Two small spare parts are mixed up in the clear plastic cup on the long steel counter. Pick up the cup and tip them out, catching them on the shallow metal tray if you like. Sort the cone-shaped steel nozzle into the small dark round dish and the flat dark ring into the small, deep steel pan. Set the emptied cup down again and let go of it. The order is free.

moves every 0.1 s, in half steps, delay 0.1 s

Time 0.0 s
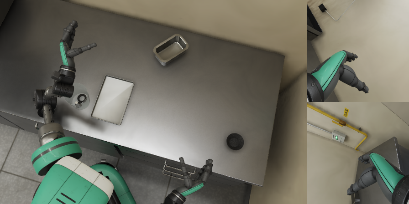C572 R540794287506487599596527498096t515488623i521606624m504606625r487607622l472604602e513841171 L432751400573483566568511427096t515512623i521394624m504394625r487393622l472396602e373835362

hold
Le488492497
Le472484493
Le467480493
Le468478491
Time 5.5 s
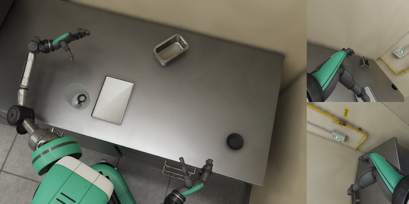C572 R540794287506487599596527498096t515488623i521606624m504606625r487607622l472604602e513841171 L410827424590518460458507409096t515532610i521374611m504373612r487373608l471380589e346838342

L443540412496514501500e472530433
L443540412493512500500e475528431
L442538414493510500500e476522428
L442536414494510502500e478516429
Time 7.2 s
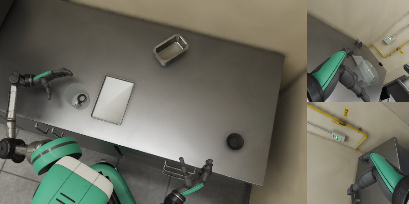C572 R540794287506487599596527498096t515488623i521606624m504606625r487607622l472604602e513841171 L387846383582514445445500417096t515531611i521375611m504374612r487375609l471380589e336850306

L553534474t500501499i500500501m500501501
L549530475t500498501i500501501r500505504l501504504e507514477
L543524477t500501499i500499500m500501501r500501501l500499500e504508479
L537518479t500498502i500504503m500504504r500504503l501502502
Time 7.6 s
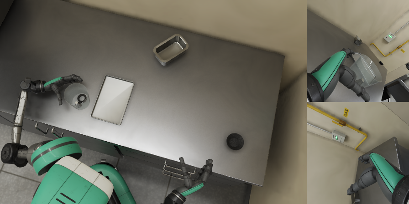C572 R540794287506487599596527498096t515488623i521606624m504606625r487607622l472604602e513841171 L399853378582514445445500417096t515529613i521377613m504376613r487376610l471380589e339854301

L528510481l500502502
L521506484r500502502
L511504492t500499501
Lt500496502i500504502m500503501
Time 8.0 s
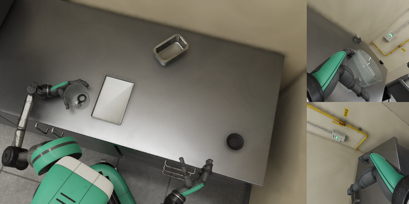C572 R540794287506487599596527498096t515488623i521606624m504606625r487607622l472604602e513841171 L405856374582514445445500417096t515527615i521380615m504379617r488379613l471383592e340856298

Lt500500499i500500501m500501500
Lt500499501i500501501m500502501r500504503l500503503
Lt500492503i500505502m500504501r500507505l501506506
L500498500t500498502i500505503m500504503r500505503l500502502
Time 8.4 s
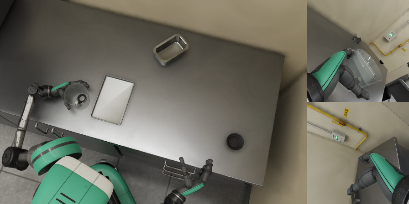C572 R540794287506487599596527498096t515488623i521606624m504606625r487607622l472604602e513841171 L406856373582514445445500417096t515525615i521381617m504381617r488380614l471384593e340856297

Lt500492505i500509506m500509506r500508505l500506504
Lt500493505i500508506m500509507r500511505l500508506
Li500512506m500511505r500512504l500511507
Lt500494503i500505502m500512502r500512502l500512506
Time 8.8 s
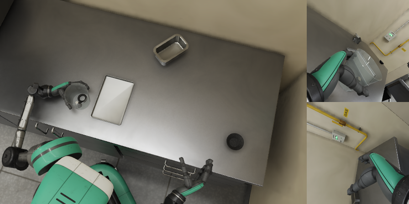C572 R540794287506487599596527498096t515488623i521606624m504606625r487607622l472604602e513841171 L406856373582514445445500417096t515518620i521389622m504389623r488390620l472393600e340856297

Lt501498501i501500500m500512501r500511500l500508504
Li500497499m500512500r500512500l500503502
Lt501495502i500502501m500501500r500502500
Lt500483504i500508502m500501500
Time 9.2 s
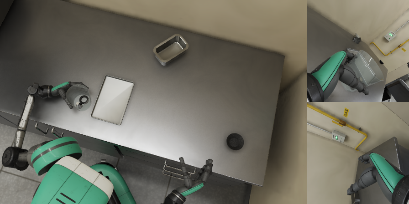C572 R540794287506487599596527498096t515488623i521606624m504606625r487607622l472604602e513841171 L406856373582514445445500417096t515516622i521394624m504401625r488405621l472403606e340856297

Lt500473505i500514504m500501500
L500498500t499473504i500514503m500507500
L500484500t500477503m500510500r500501500
L500468500t500474503i499518502m500513500r500504500l500503501
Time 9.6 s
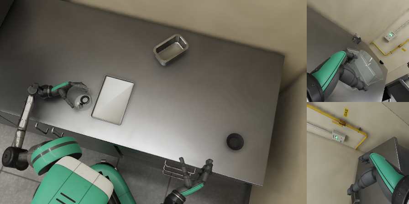C572 R540794287506487599596527498096t515488623i521606624m504606625r487607622l472604602e513841171 L406856373582514445445500417093t514507624i521398625m504401625r488403622l472403606e340856297

L502460499t501479502i499515501m500512500r500505500l500504502
L500458497
L499464498t502479502i500513501
L500472500t501478502r500501500
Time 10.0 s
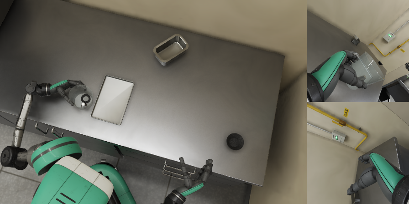C572 R540794287506487599596527498096t515488623i521606624m504606625r487607622l472604602e513841171 L406848373582514445445500417082t514502626i520405626m504406625r488408622l472406607e338854298

Ll500501500
hold
hold
L490512507498500497500
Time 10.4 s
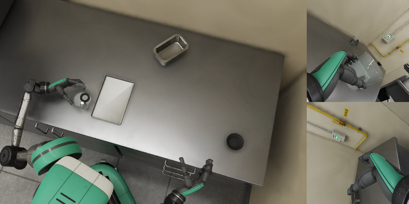C572 R540794287506487599596527498096t515488623i521606624m504606625r487607622l472604602e513841171 L406845373582514445445500417081t514502626i521405626m504407625r488408622l472408608e338853299

L481524515498500494500
L476530518498500494500e504506509
L478532517498500494500e503504510
L484530512496500495500
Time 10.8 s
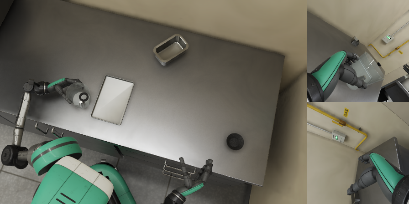C572 R540794287506487599596527498096t515488623i521606624m504606625r487607622l472604602e513841171 L403849376583511445445500417081t514502626i521405626m504407625r488408622l472407608e339855300

L490526507
L495520504
L498516501t501484502i500509501m500507500l500501501
L499510498t500495501i500503500m500502500l500500501
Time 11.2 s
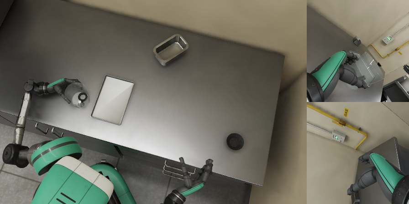C572 R540794287506487599596527498096t515488623i521606624m504606625r487607622l472604602e513841171 L400855378583508445445500417081t514502626i521405626m504407625r488408622l472407608e340856301

L499506498t500501500i500499500m500499500r500499500l500499500
Li500498500m500498500r500498500
Lt500501500m500498500r500497500l500497499
Lt500501500i500500501m500498500r500497500l500497499
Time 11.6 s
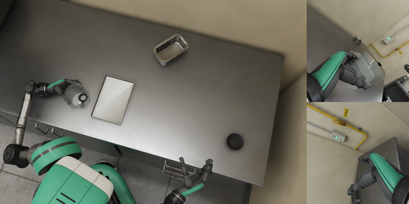C572 R540794287506487599596527498096t515488623i521606624m504606625r487607622l472604602e513841171 L400856378583508445445500417086t514504625i521403626m504405625r488407622l472407608e340857301

Lt500506498i500497500m500493500r500493500l500494497
Lt501514494i500488496m500484497r500482497l500489494
Lt501518492i500483492m500481494r500480494l500483489
Lt500516492i500485492m500484493r500486495l500484490
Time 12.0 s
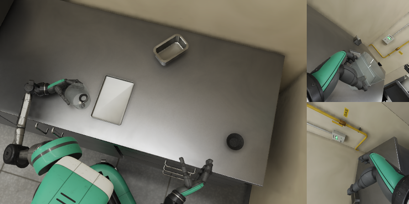C572 R540794287506487599596527498096t515488623i521606624m504606625r487607622l472604602e513841171 L400856378583508445445500417096t514510624i521398626m504397625r488399621l473403606e340857301

Lt497507496i500488493r500491495
Lt500502498i500491494
Li500497497l499496497
hold
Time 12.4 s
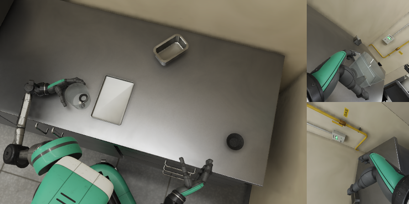C572 R540794287506487599596527498096t515488623i521606624m504606625r487607622l472604602e513841171 L400856378583508445445500417096t513524616i521383618m504382618r488382615l473387596e340857301

hold
hold
L510498493501500502500
L519498485502500503500
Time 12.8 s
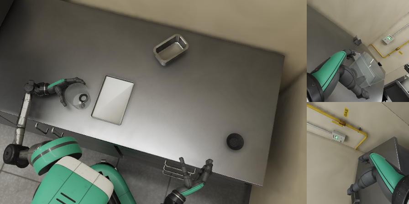C572 R540794287506487599596527498096t515488623i521606624m504606625r487607622l472604602e513841171 L400856377583508445445500417096t515524616i521382616m504381618r488381614l472385594e340857301

L525498481504500505500
L525498481504500505500
L522498483504500505500
L518500487
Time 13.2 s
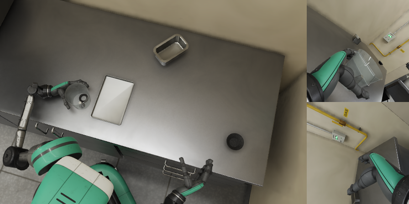C572 R540794287506487599596527498096t515488623i521606624m504606625r487607622l472604602e513841171 L405856374583512445445500417096t515524616i521382616m504381618r488381614l472385594e340857298

L510500493
hold
hold
Lt501495503i500504503m500506504r500505504l500505504
Lt501489507i500509507m500512507r500511507l500510508
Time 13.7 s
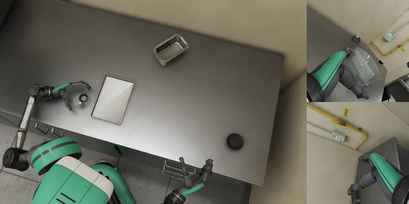C572 R540794287506487599596527498096t515488623i521606624m504606625r487607622l472604602e513841171 L407856372582513445445500417096t515524616i521382617m504381618r488381614l472385594e340857297

Li500511507m500513506r500512507l500511508
Lt500492504i500513506m500513503r500513504l500509506
Lt500507495i500501499m500512501r500513501l501509505
Lt500508495m500511501r500512500l501508504
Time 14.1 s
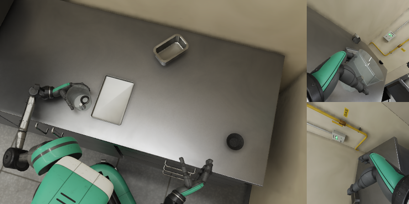C572 R540794287506487599596527498096t515488623i521606624m504606625r487607622l472604602e513841171 L407856372583513445445500417096t515516622i521394624m504397625r488396622l472397603e340857297

Lm500513501r500512500l500508504
Lm500512500r500512500l500508503
Lt500497501i500504502m500499500r500499500l500501500
Lt500486505i500509503m500498500l500498499
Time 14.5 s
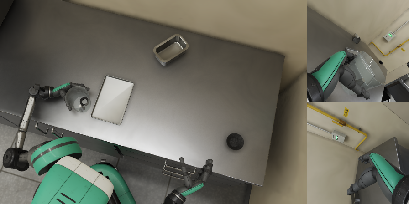C572 R540794287506487599596527498096t515488623i521606624m504606625r487607622l472604602e513841171 L407856372583513445445500417096t515525616i521393624m504410626r488411622l472408608e340857297

Lt500476508i500514504m500500499
Lt500478506i500513503m500505500
L500490500m500508500
L500476500t500480505i500517502m500519499r500502500l500502501
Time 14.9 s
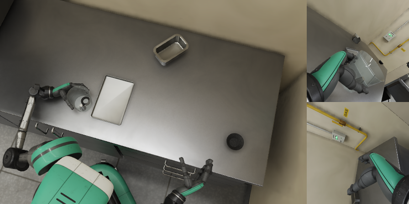C572 R540794287506487599596527498096t515488623i521606624m504606625r487607622l472604602e513841171 L407856372582513445445500417095t516513622i521400626m504405625r488405622l472404606e340857297

L500464500t499476505i500520500m501520498r500508500l500507503
L502458499i500518500r500510500l500509503
L502458499t499471505i500511499m501514498e488484504
L500468500
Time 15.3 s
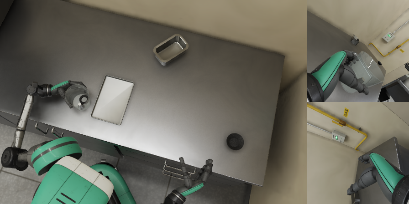C572 R540794287506487599596527498096t515488623i521606624m504606625r487607622l472604602e513841171 L407848372583514445445501417091t515515622i521408626m504410625r488412622l472411609e339855297

L500480500
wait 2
Lt499473505
hold
L504498502504502502500
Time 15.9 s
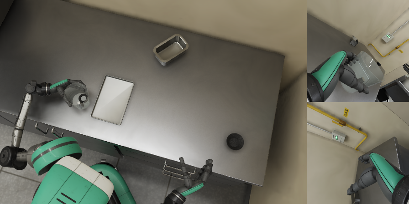C572 R540794287506487599596527498096t515488623i521606624m504606625r487607622l472604602e513842171 L407845372583513445445501417091t516514622i521407626m504410625r488412622l472413610e338853298

L515494506509508506500
L527490509516514508500
L538486514523520510500
L545484516527524512500t499474505m500513499
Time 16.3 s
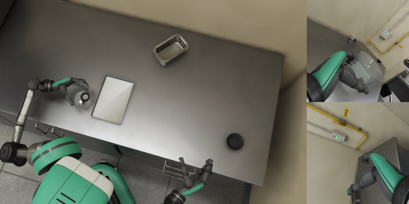C572 R540794287506487599596527498096t515488623i521606624m504606625r487607622l472604602e513841171 L411844374578522441439505421091t516514622i521408626m504410625r488412622l472413610e338853303

L548484517530524513500
L548484514530524513500
L548484514527524512500e510472573
L546486515528524511500t499475505e512468572
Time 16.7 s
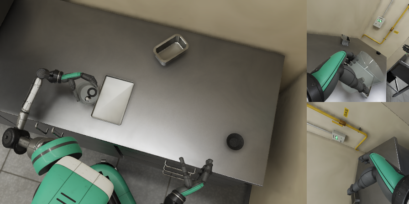C572 R540794287506487599596527498096t515488623i521606624m504606625r487607622l472604602e513842171 L421841377563542434424514436091t516514622i521408626m504410625r487412622l472413610e339850319

L546488515530522510500
L547492512530522507500
L547494512532522506500t498476505
L544498512532524503500
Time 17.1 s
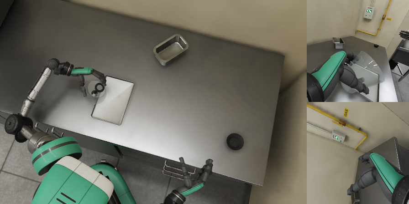C572 R540794287506487599596527498096t515488623i521606624m504606625r487607622l472604602e513841171 L430840380548560436414520454091t516515622i521408626m504410625r487412622l472413610e343844333

L544502512531524501500
L543504510532522499500
L543506510532522499500
L543506510532522499500
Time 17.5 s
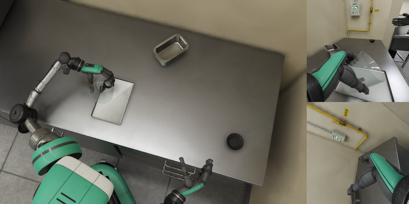C572 R540794287506487599596527498096t515488623i521606624m504606625r487607622l472604602e513841171 L439841383537575444407528476091t515515622i521408626m504410625r487412622l472413610e348839344

L543506510532522499500
L542506509532522499500e521462534
L542506509532522499500e523462533
L538506507533522497500
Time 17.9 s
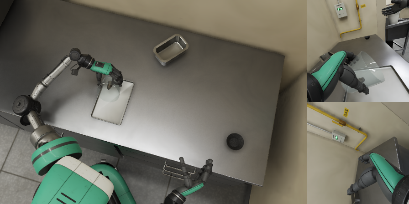C572 R540794287506487599596527498096t515488623i521606624m504606625r487607622l472604602e513841171 L448843386529586458405531499091t515515622i521408626m504410625r487412622l472413610e354833352

L531506501535518496500
L521506494535512493500
L506504485538506491500
L497502480537502489500
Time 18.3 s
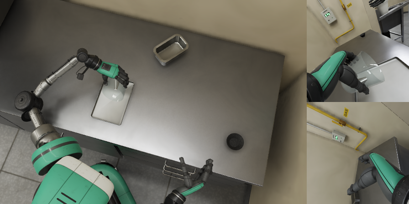C572 R540794287506487599596527498096t515488623i521606624m504606625r487607622l472604602e513842171 L454845386527594478407531518091t515515622i521408626m504410625r487412622l472413610e357829356

L493502478534502489500
L493502478532500489500
L494502479528500491500
L494502479527500492500e477522467
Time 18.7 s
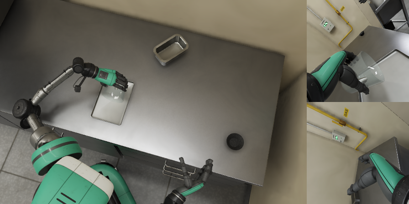C572 R540794287506487599596527498096t515488623i521606624m504606625r487607622l472604602e513842171 L453846383534594502409533527091t516515622i521408626m504410625r487412622l472413610e352837349

L494502479527500492500
L493500480524500492500
L494498482520502493500
L496498485518502494500
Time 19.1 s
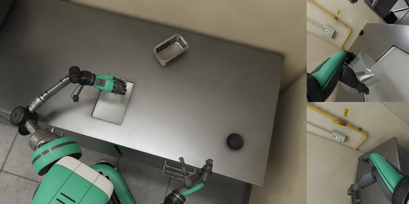C572 R540794287506487599596527498096t515488623i521606624m504606625r487607622l472604602e513841171 L452846379539590519411532533091t516515622i521408626m504410625r487412622l472413610e348842342

L497498490521500494500
L496498505521500494500
L497496530520500493500
L498498547520500493500
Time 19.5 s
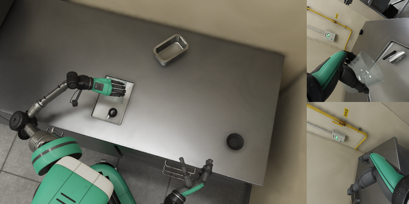C572 R540794287506487599596527498096t515488623i521606624m504606625r487607622l472604602e513841171 L452845380543584532413531538091t516515622i521408626m504410625r487412622l472413610e347846337

L499498551521500494500
L498500534525500493500
L494500502530500490500
L491502482532500489500e484528449
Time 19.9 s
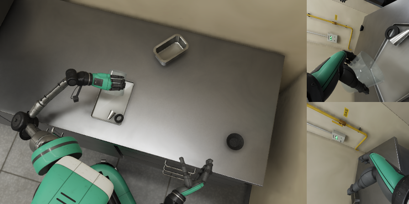C572 R540794287506487599596527498096t515488623i521606624m504606625r487607622l472604602e513841171 L451845389547576545414528543091t515515622i521408626m504410625r487412622l472413610e348848337

L492502476528500491500
L496500485524500495500t498477505i500511501m501513500
L501496502516500495500
L504494515512500496500
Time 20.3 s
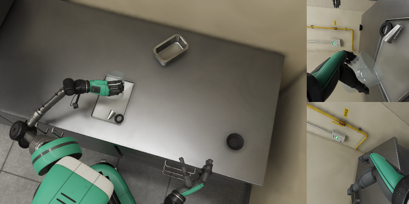C572 R540794287506487599596527498096t515488623i521606624m504606625r487607622l472604602e513842171 L450844386551562559415524548091t515515622i521408626m504410626r487412622l472413610e345853327

L505494519508500497500
L504494515
L502496506
hold
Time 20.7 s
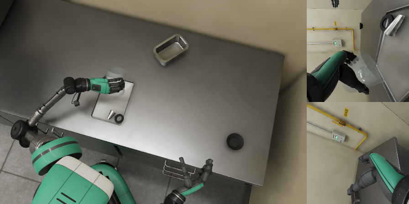C572 R540794287506487599596527498096t515488623i521606624m504606625r487607622l472604602e513842171 L451843389552559562416523549091t515515622i521408626m504410626r487412622l472413610e346854328

hold
Rm500499500
Ri498500500m500485500r500492501l500499501
Ri496500500m500453485r500462496l502480507
Ri495500500m501444465r502437471l505448499
Rm502457453r502445450l507437472
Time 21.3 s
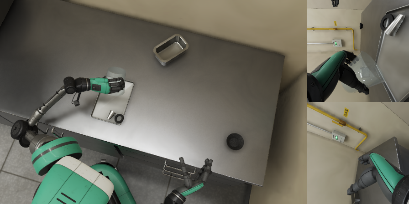C572 R540794287506487599596527498094t515488623i519606624m504588624r487594623l472600605e513842171 L451843389552559562416523549091t515515622i521408626m504410626r487412622l472413610e346853328

Ri498500500m502481463r502472451l505457452
Rr501494471
Rl501499483
Rr500501497l501500498
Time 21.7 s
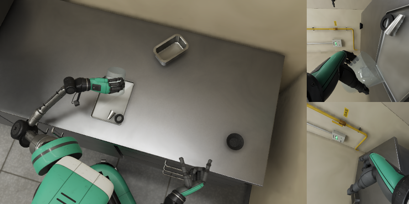C572 R540794287506487599596527498072t515488623i516605624m506544576r489540570l478538565e513842171 L451843389552559562416523549091t515515622i521408626m504410626r487412622l472413610e346853328

R497496502498498497500t500505501i499495501r500501499l500500497 L501494502497500502500
R492492503496494491500t500511501i499489501l500501497 L502484506488500504500
R488486507492488483500t500512501i500489501r500500499 L503472510479500506500
R480480510489484476500t500511499i500488496 L502462513470500510500
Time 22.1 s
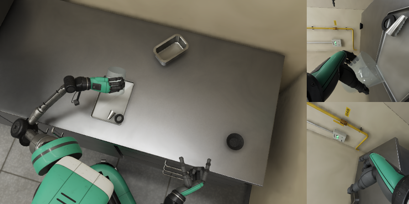C572 R539793287503489599597524499064t515493624i515600625m506543575r490541567l478539560e514841171 L451842389551562559416524548091t515515622i521408626m504410626r487412622l472413610e346852331

R477478513488482471500t500510494i500487488 L502460513466500511500
R476480515487480470500t500512487i501486483 L498466511463500511500
R475484517485478471500t500512484i501489487 L492476506463498511500
R472486516487478470500t501510487i501497493e506468491 L488484501463496511500
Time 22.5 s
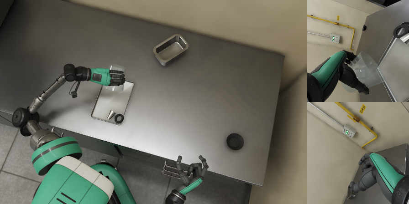C572 R534790290489498599599505511039t515508619i515581614m506543575r490540566l479539560e515836169 L452835391547578542414529542091t515515622i521408626m504410626r487412622l472413610e350844343

R472490516488478471500i500498498e505470494 L486490498463496511500
R472492519488478471500t500502498i500499499m500500499e507474500 L484494499463496511500
R471496522490478470500t500506499i501493499m500500497r500500498l500500498e508478504 L484496499463498511500
R470498523490478470500t500502500i500499500m500500499r501500500l501500500 L484496499462498509500t499477505i499511501m500513499r501504501
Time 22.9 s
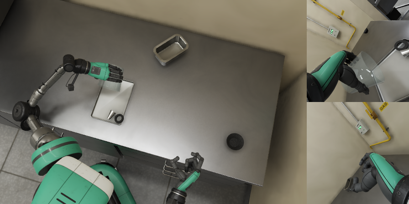C572 R527788294474511596595486527027t516518606i516576607m506543575r490540566l479539560e516830168 L448833391540590520411533531091t515515622i521408626m504410626r487412622l472413610e352838348

R467502523490478470500t500499500m500500501r500500501 L483494498462496509500
R465504524490478470500t500497500r500500501l500500501 L483494498463496511500
R467508525490478470500t500498500m500500501 L484496499463496511500r501502500
R466510528491478469500 L484496499463498511500
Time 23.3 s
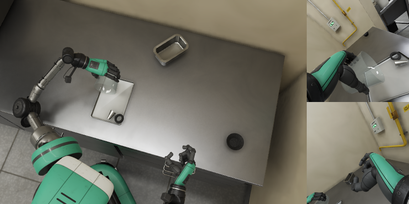C572 R520789299463525590584468543026t516519606i516575607m506543574r490540566l479539560e518826171 L445832389533594494408534520091t516515622i520408626m504410626r488413622l472413610e353834351

R463512528491476469500 L484498499463498511500
R463516528493476470500 L483498498462496509500e502486506
R462518529493478470500 L480500497463494508500e497492500
R462520529493478470500 L478502497464492505500e494498495
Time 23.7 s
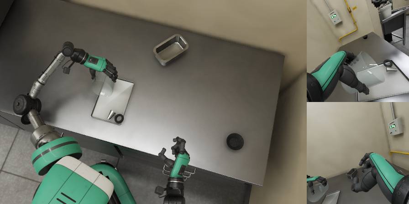C572 R513792304456539581567454559026t516518606i516575607m506543574r490540566l478539560e521823176 L441832388527591469405531508091t516515622i520408626m504410626r488412622l472413610e354831353

R460522530491478469500 L472508496462488503500
R460524533493478468500 L468510494464484502500
R458526534494478469500 L465512494467482500500
R460528533494478469500 L463514491468480497500
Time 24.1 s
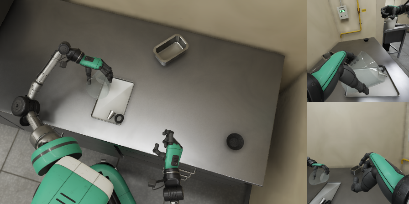C572 R504797311454553571545445570026t516518606i516575607m506543574r490540566l478539560e523822184 L436833386529580448405529492091t516515622i520408626m504410626r488412622l472413610e352833351

R457530533494478469500 L462516489468478497500
R457530533494478469500 L460518490469478496500
R458532534494478469500 L460518490471476495500e473530448
R457534535496478468500 L459518489471476495500
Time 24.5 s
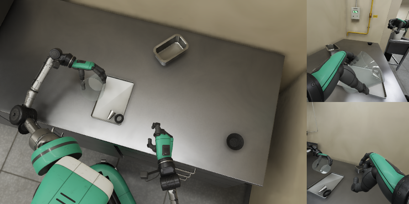C572 R495804318456566561520441578026t516518606i516575607m506543574r490540566l478539560e525823194 L428836384540565436408527470091t516515622i520408626m504410626r488412622l472413610e348841342

R455534534496478468500 L459518489469476496500
R455536534494478469500 L459520489469476496500
R457536535494480469500 L460518487471476495500
R455536537496480468500e497486555 L460518487471476495500
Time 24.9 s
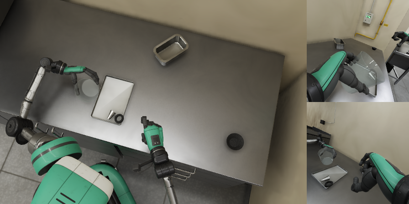C572 R486812325464578551493443582026t516518606i516575607m506543574r490540566l478539560e525822206 L420840381555549432417522449091t516515622i520408626m504410626r488412622l472413610e342847329

R454536535496480468500e494482555 L460520487469476496500
R454536535496480468500e491484557 L459520489469476496500
R454534535496480468500e488484557 L460524487471480495500
R454536535496480468500e485482559 L463534488471484492500
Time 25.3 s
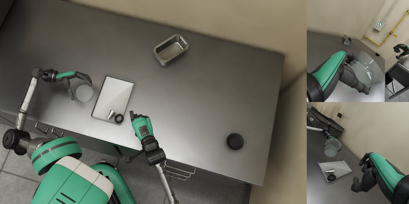C572 R477821333476587544468450581026t516518606i516575607m506543574r490540566l478539560e524819218 L412843379569531434429511431091t516515622i520408626m504410626r488412622l472413610e339851316

R455534534496480468500e482480559 L470544490476488491500
R455534534494480469500e478480560 L480548493480494490500
R455532534494480469500e473478561 L488542497487500492500
R455532534496480468500e470476560 L494532499493502498500i500511500m500513498r499502500
